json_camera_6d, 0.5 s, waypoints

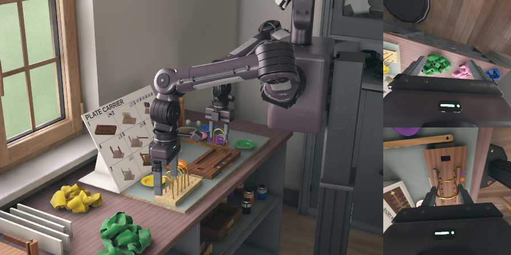R 113 35 2253, -3 95 32, 87 18 -46, 53. L -70 150 1507, 0 93 37, -31 35 -88, 110. Base. Camera 973, 0 -93 -36
{"right": {"position": [0.113, 0.035, 2.253], "rotation": [0.493, -0.264, 0.829, 0.870, 0.179, -0.460], "gripper": 0.053}, "left": {"position": [-0.070, 0.150, 1.507], "rotation": [0.949, 0.116, -0.292, -0.315, 0.346, -0.884], "gripper": 0.110}, "base": [0.000, 0.000, 0.000]}

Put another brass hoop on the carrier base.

{"right": {"position": [0.114, 0.046, 2.260], "rotation": [0.494, -0.263, 0.829, 0.869, 0.180, -0.461], "gripper": 0.044}, "left": {"position": [-0.071, 0.150, 1.506], "rotation": [0.949, 0.116, -0.292, -0.314, 0.346, -0.884], "gripper": 0.110}, "base": [0.000, 0.000, 0.000]}
